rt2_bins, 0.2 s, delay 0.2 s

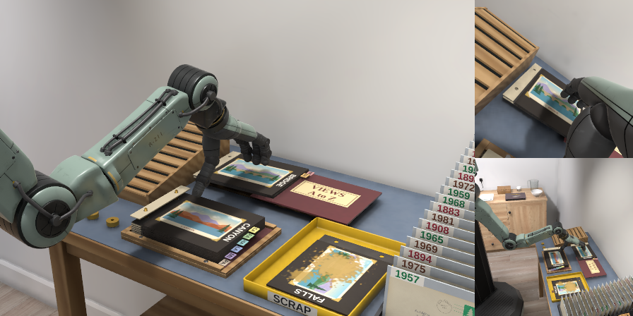R 569 425 61, -2 2 -100, 70 71 0, 115, tips 19 -35 134, 27 147 134, 5 147 135, -16 147 131. Base. Camera 394 -822 666, 14 90 -41, 99 -17 -2

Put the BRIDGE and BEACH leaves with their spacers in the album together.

0 145 152 124 128 128 128 0 128 128 128 128 128 128 128 128 128 128 128 128 128 128 128
